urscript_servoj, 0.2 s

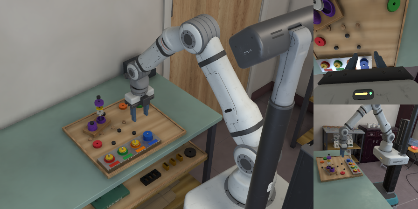R joints -9 35 104 0 41 4, 588 84 98, 0 0 -100, 8 -100 0, 49. Torso joints 500. Base. Camera -476 750 1161, 64 -45 -63, -57 -82 0
servoj([-0.1578, 0.6165, 1.8084, 0.0033, 0.7142, 0.0742])
rq_move(140)
set_torso([0.500])
set_base([0.000, 0.000, 0.0000])

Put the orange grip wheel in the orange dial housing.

servoj([-0.1322, 0.7152, 1.6119, 0.0018, 0.8101, 0.0498])
